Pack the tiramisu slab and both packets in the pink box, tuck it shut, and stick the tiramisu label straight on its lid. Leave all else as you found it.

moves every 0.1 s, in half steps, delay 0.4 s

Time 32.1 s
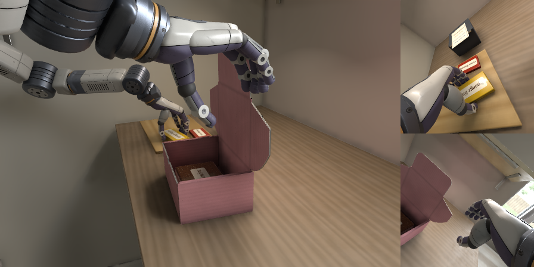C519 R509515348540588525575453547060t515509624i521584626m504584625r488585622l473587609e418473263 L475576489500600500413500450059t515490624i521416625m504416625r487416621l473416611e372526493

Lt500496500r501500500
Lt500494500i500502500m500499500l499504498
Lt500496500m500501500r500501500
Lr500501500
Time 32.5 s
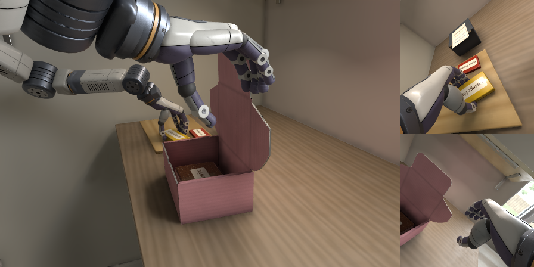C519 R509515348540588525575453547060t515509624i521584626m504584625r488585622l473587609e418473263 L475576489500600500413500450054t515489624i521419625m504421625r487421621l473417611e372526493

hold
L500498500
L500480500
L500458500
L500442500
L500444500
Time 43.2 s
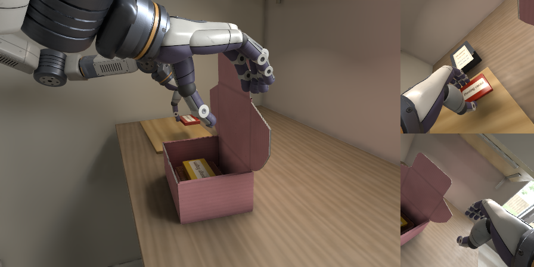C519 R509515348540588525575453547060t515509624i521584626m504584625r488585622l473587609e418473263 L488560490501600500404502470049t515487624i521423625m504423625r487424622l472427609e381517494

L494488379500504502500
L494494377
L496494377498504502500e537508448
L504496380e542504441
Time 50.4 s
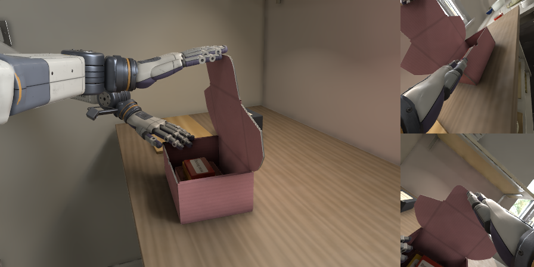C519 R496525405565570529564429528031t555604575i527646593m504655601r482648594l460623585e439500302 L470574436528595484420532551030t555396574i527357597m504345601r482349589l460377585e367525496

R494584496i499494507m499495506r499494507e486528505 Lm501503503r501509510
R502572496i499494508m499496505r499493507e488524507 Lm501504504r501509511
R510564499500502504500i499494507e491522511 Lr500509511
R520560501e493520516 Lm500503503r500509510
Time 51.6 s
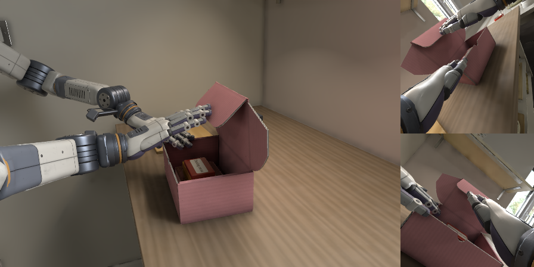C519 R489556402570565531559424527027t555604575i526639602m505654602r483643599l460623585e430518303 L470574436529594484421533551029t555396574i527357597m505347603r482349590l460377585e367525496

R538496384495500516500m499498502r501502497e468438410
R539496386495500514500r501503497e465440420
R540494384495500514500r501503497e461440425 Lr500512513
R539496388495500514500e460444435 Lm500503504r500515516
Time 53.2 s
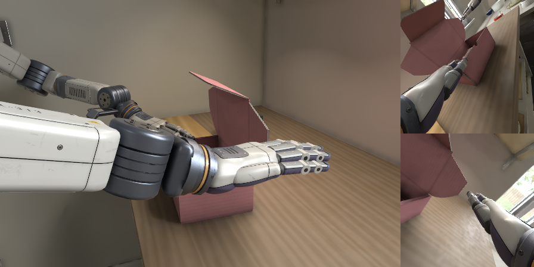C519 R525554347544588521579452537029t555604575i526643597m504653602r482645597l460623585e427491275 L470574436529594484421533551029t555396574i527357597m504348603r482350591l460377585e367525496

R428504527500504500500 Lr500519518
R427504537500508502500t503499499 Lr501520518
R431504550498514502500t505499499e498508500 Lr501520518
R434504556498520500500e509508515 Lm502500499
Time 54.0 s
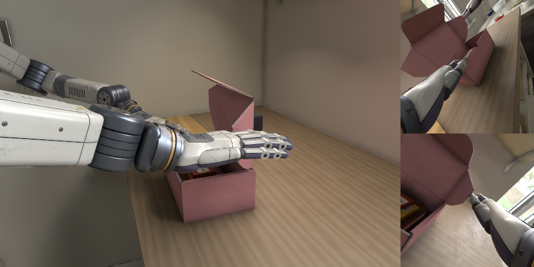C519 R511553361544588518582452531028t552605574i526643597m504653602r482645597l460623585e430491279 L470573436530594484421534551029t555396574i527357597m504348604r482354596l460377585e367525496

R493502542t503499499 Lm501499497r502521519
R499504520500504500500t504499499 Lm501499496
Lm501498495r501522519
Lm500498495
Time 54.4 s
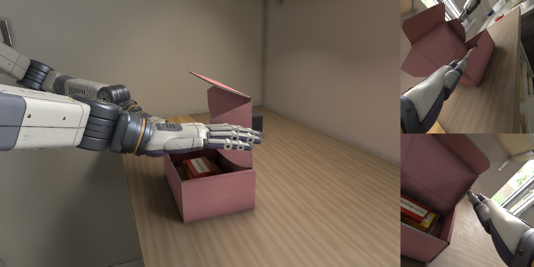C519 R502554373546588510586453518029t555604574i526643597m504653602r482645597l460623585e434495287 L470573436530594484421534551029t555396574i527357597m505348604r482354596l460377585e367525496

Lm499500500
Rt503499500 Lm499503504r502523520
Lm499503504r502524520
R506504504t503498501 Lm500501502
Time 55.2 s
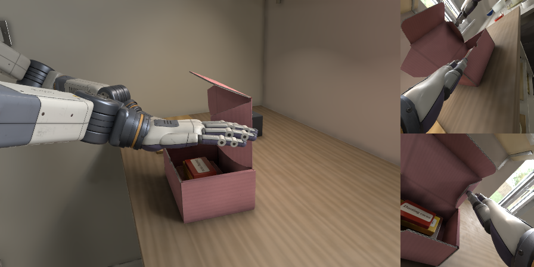C519 R501554376547588509587452514030t558604574i526643597m504653602r482645597l460623585e436497292 L470573436530594484421534551029t555396574i527357597m504348603r482354596l460377585e367525496

hold
R498504498498496502500t499501500e500492496 Lr502526521
R479502489498488504500t496502500e492484473
R457502477498478504500t501500500e477478446 Lr502526521
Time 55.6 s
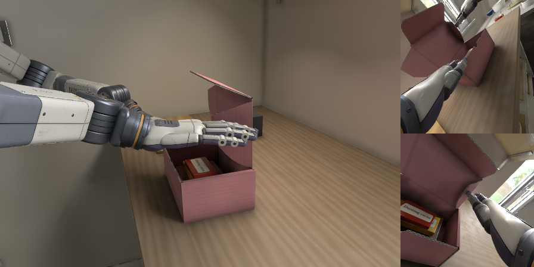C519 R501554377547588509587452515030t557603575i526643597m504653602r482645597l460623585e436498292 L470573436530594484421534551029t555396574i527357597m505347602r482354596l460377585e367525496

R438504466498468506500e464476430
R432502462498464506500
R434504462495462508500
R446508468495460508500t499500500i501500501 L492522505r502526521
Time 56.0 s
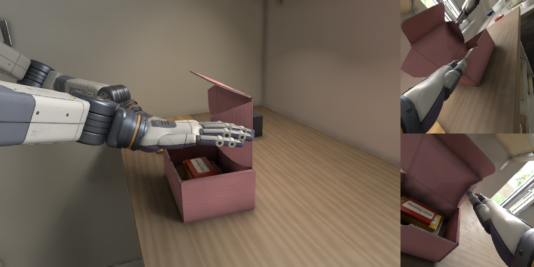C519 R499554375545588510586453519028t553605575i526643597m504653602r482645597l460623585e435496290 L471573436530594484421534551029t555396574i527357597m505347602r483355597l460377585e367525496

R467514478495460508500i501500500 L494494506
R491520485495462508500 L493468508503496514500
R509524491493464508500 L497454512501492512500
R516524495493462508500 L500454524500486506500r501519512
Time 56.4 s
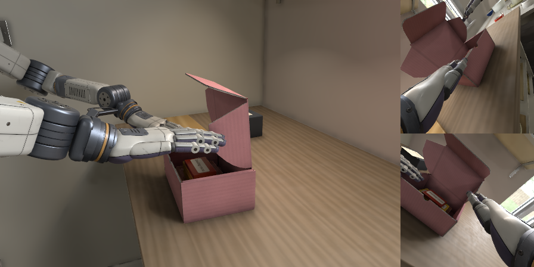C519 R485554368538590519581457541030t557604574i526643597m504653602r482645597l460623585e427491276 L471573436530594484421534551029t555396574i527357597m505347602r482355597l460377585e367525496

R522526499491462507500 L505462546498476498500r500509505
R526528502491462507500 L510472565497468492500r499501501
R528530502491462507500 L509482573497464490500r498486491
R528536500493468508500 L511484573497466488500r498481487
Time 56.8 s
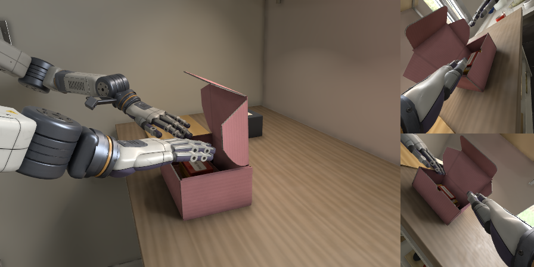C519 R483558365528593524569463562029t555604574i527643597m504653602r482645597l460623585e423487269 L470566437526595485418530549029t555396574i527357597m505347602r485376615l460377585e367523498

R522550499496478506500 L513484573497466486500r499483486
R512560501 L517484573497466486500r499490491e470520492
R504560500500496502500 L526484570497464488500r500492492e485524485
R500550500 L544484567497466488500e508524474
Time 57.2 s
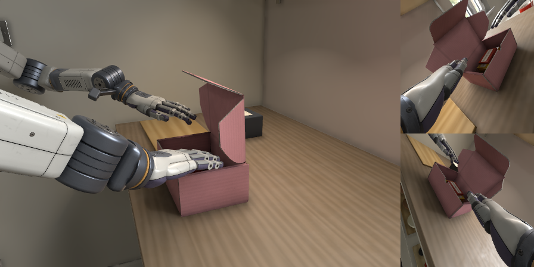C519 R487564365517595524551470580029t556604574i527643597m504653602r482645597l460623585e430480276 L472561450534594490411535530030t556396574i527357597m505347602r484372613l460377585e361524500

R498542498i500498502m500495507 L571488553499474492500r500497497e540520467
Ri499494508m500492511 L596492540500482496500
L608494527500488498500
Ri499491513m501488516 L601496519500492500500
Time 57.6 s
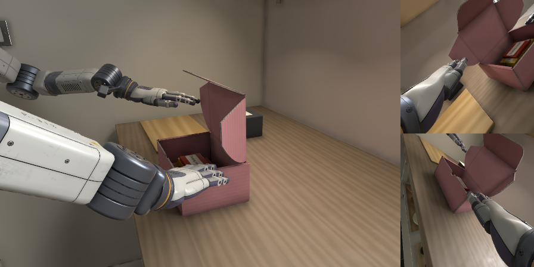C519 R490573365515595526545470584035t556604574i527647591m504659594r482645597l460623585e433484282 L476557464544590497411544508029t555396574i527357597m505347602r483357599l460377585e356528498

Ri499490513m500487517 L579496511500494500500t499500500
Ri499491511m501486517 L556496508t499499500
Ri499490513 L530498504t499499500
Ri498491511m501485517 Lt499499499
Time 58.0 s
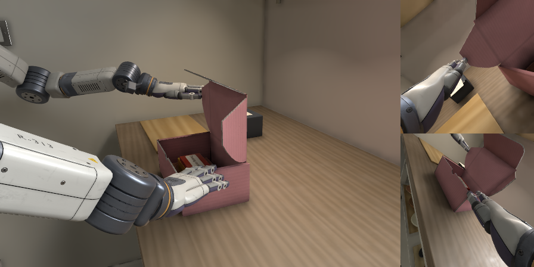C519 R490574365516594529545467583037t556604574i528650588m504661591r482645597l460623585e431489280 L493555472547588501412547497030t555396574i527357597m505347602r483355597l460377585e367530492

Ri498487515 L504502500
hold
Ri498487514m502486516 Lt499499499
Ri498486515m502485517
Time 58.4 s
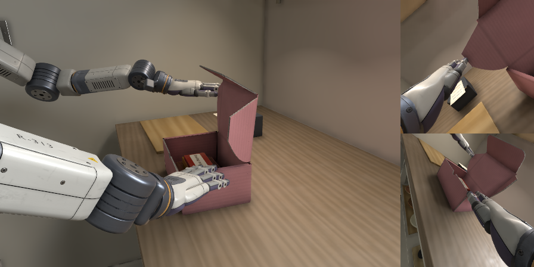C519 R490574366516594529545467583035t556604574i528649590m504660594r482645597l460623585e431489280 L502554474547588502412547495030t556397575i527357597m505347602r483355597l460377585e377527487

Rm502484517
Ri497486515m502483518 L508508501
R494532496i497485515m502482518
Ri497484515m502481519
Ri497484516m503480519
Ri497484515m503480519 Lt499500501
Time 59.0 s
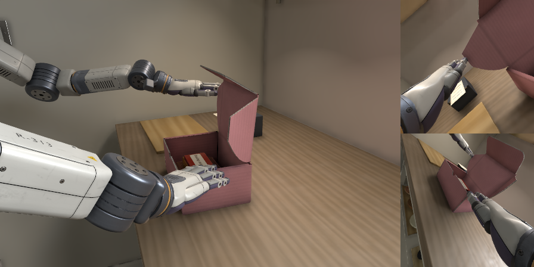C519 R491573366517594530545466583034t556604574i528647593m504658596r482645597l460623585e431490280 L502554474547588502412547495029t556396574i527357597m505347602r483355597l460377585e377528487

Rm503480519
Rm503480519 L506504496
Rm503479519 L511504487502502500500t500500501
Ri497485514m504478519 L506504476
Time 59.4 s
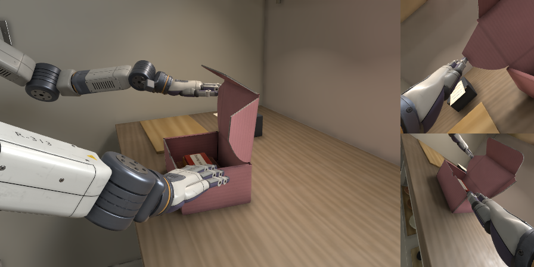C519 R491573366517594530545466583031t556604574i527644596m503656599r482645597l460623585e431490280 L503554474547588502412547495029t556396573i527357597m505347602r483355597l460377585e378528487

Rm504478520 L484504463500502502500t499500500
L461506449500500502500t502501500
Rm504478519 L454506441500496502500
L458506437502490502500t503501500
Ri496486513m504478520 L466504432500482500500
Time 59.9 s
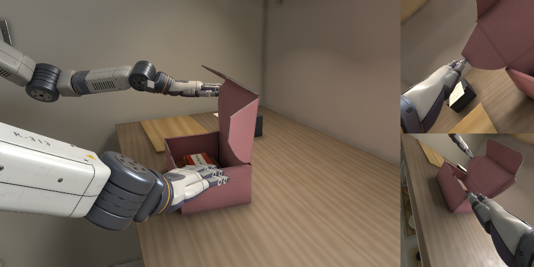C519 R491572366518594530545465582030t556604574i527643597m503655600r482645597l460623585e431490280 L503554472548588502412548496028t553395575i527357597m505347602r483355597l460377585e378528486

Ri496486513m504478519 L473506422502478502500e492546433
Rm505478519 L485504417502476502500i504500500e505540424
Ri496487512 L497504418502478502500i505500500
Rm506479518 L511506427502480502500i505500500
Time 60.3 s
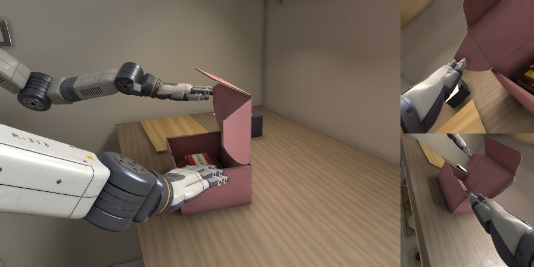C519 R491572366518594530545465582030t556604574i527643598m503654601r482645597l460623585e431490279 L494554463547588503412547492029t555396574i523356597m505347602r483355597l460377585e372535482

Ri496488511 L515508447504486502500i506501502e527504454
Rm507479518 L511510489504498504500i506502503e512494501
Ri497488511 L502512536502508504500i506503503e491488544
L499512572502514504500i505504504e479482569
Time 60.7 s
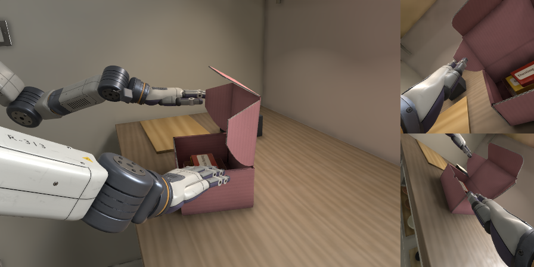C519 R491572365518593531545464582029t556604574i527642598m503653602r482645597l460623585e430490279 L489554448546588510415548477030t555396574i522355595m505347602r483355597l460377585e372544468

R492532501i496488510m507479518 L504510590502514504500i503503503
R492504501i496489510 L516504593502514504500
R486478499485500511500 L527502582500512502500i498500500
R470466498487504509500i497491508m507481515 L534500560500510500500i497499499
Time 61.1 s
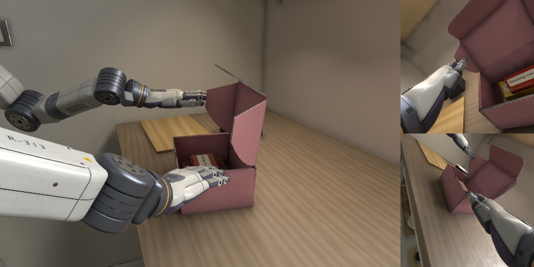C519 R491572365518593531545464582029t556604574i527643598m503653602r482645597l460623585e430490279 L490553445546588513416548474030t555396574i528355595m505347602r483355597l460377585e373544465

R459464487492512505500i498492506m506487510 L532498536500508500500i497499499
R470464462498524502500i501505496m503491505 L517496515i498499499
R496466442504534498500i502508493m500496502
R524468441506538494500i502508493m499515488 L500500498
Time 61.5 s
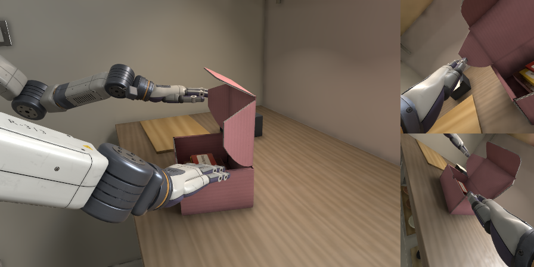C519 R490569365517594528546467582023t556604574i525636604m505647609r482645597l460623585e431485279 L492555462546588510413547483029t555396574i530358598m505347602r483355597l460377585e370538479

R547474459509536493500i502507493m494519485e473522476
R577478489509534491500m494515487e503526508
R599482516507530490500m496506493e528534536
R608484531507528490500e541536553
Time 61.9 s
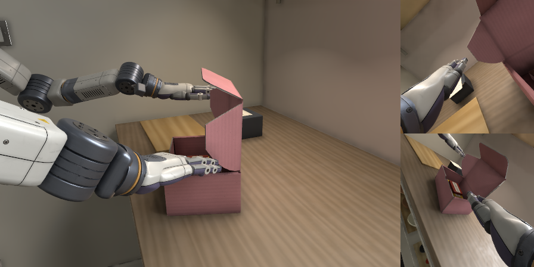C519 R486562358520595525558468575016t556604575i525636604m511633619r482645597l460623585e425480270 L495554467546588508413547486029t555396574i527357597m505347602r483355597l460377585e373535482

R606486535507528490500m500501499e544536561
R594490534507530490500e540536563 L500502500
R576490535505532490500e536530560
R546496529502532494500
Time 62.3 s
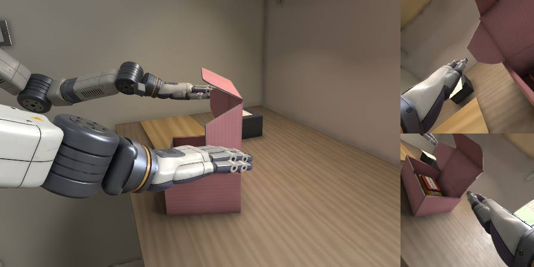C519 R500557355531592524572461558029t555604574i527643598m505652603r482645597l460623585e424485270 L496554466546588508413547486030t555396574i527357597m505347602r483355597l460377585e373535482

R523496524500528496500
R505500512500518498500
R500500504
hold
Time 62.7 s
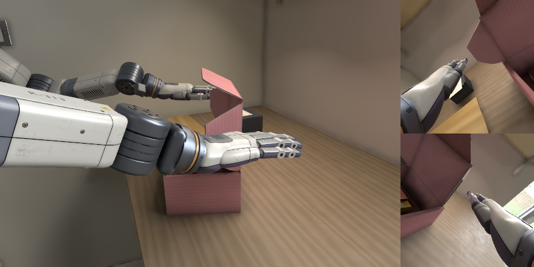C519 R519554362541589521579454540029t555604574i527643597m505653602r482645597l460623585e432491282 L496554466546588508413547486030t555396574i527357597m505347602r483355597l460377585e373535482

hold
hold
hold
hold
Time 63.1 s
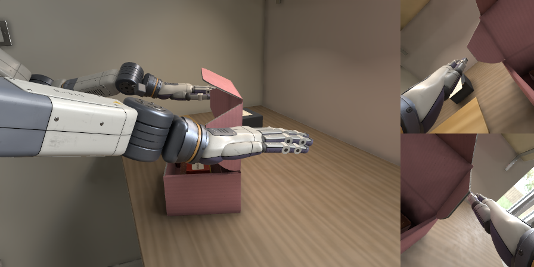C519 R522554365545588516583453529029t555604574i527643597m505653602r482645597l460623585e434494287 L496554467546588508413547486030t555396574i527357597m505347602r483355597l460377585e373535482

R498500498 L496498500
hold
hold
hold
R472498494500512500500 L526502498500512500500
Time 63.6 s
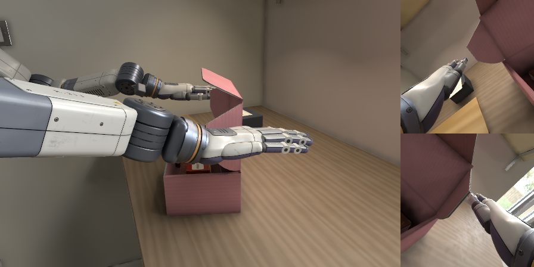C519 R522554365545588516583453529029t555604574i527643597m505653602r482645597l460623585e434494287 L496554467546588508413547486030t555396574i527357597m505347602r483355597l460377585e373535482

R445498486500524500500 L555500494500526500500
R423500481500534500500 L577498493500534500500
R423500483500536500500e487514487 L577498493498534500500
R446500502500524500500e498512504 L549496487498524500500
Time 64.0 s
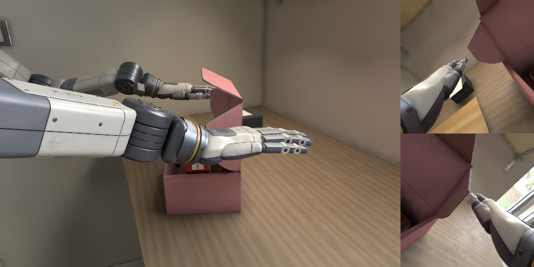C519 R521554364545588515583453529029t555604574i527643597m505653602r482645597l460623585e434494286 L495554466546588508413547486030t555396574i527357597m505347602r483355597l460377585e372535482

R475500520e509504517 L515496481
R490500531 L486500469
R492500530 L474500468
R490500527 L472500464
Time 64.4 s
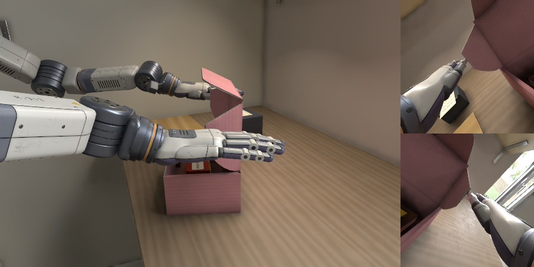C519 R507553360547588506587452510029t555604574i527643597m505653602r482645597l460623585e431497283 L509554464546589497412547505030t555396574i527357597m505347602r483355597l460377585e383525485

R492500528t499501500 L474500462
R494500530 L481500459
R498500526500498500500t500501500 L485502459500502500500t501500500
R503500512500486500500 L496500470500514500500
